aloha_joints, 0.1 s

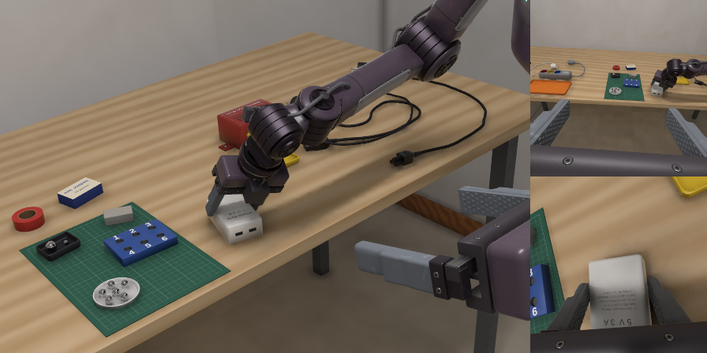R joints 21 26 -47 91 6 -86 -70, 543 -201 831, 39 -39 -84, -90 -35 -25, 66. L joints 34 127 -79 113 40 58 -91, 371 412 1167, 59 -76 -27, -79 -61 -4, 110. Torso joints 787. Camera 495 874 1475, -1 -88 -48, -100 5 -7
[0.592, 2.221, -1.386, 1.980, 0.691, 1.004, -1.580, 1.00, 0.360, 0.460, -0.813, 1.591, 0.102, -1.498, -1.221, 0.60, 0.787]

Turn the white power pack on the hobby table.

[0.592, 2.222, -1.386, 1.980, 0.691, 1.004, -1.580, 1.00, 0.412, 0.426, -0.868, 1.534, 0.170, -1.578, -1.120, 0.51, 0.787]
